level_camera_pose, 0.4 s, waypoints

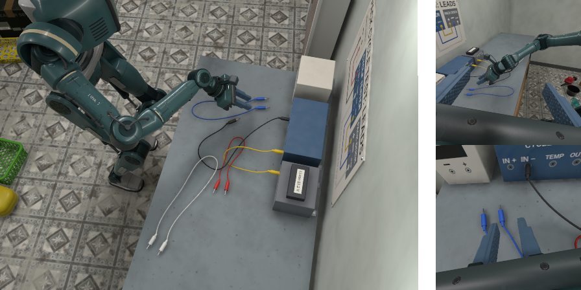R 88 1157 805, 77 63 0, 1 -1 -100, 29. L -84 860 1140, 4 22 -98, -98 20 0, 110. Base. Camera 2043, -1 88 48, 100 1 0
R522789451577563500501499400029 L479715535504522402402520500110 B500500500

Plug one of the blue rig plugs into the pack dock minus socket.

R534802456577564502503499400029
